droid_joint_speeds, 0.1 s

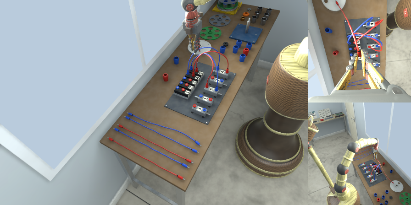R joints -11 26 14 78 -3 68 -60, 657 112 1167, -9 -6 -99, -95 31 7, 12. Torso joints 327. Base. Camera 470 1159 2012, 27 -57 -78, -95 -30 -11

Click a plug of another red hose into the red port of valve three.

[-0.29, 0.25, -0.10, -0.30, -0.14, 0.31, 0.29, 1.00, 0.000, 0.000, 0.000, 0.00]
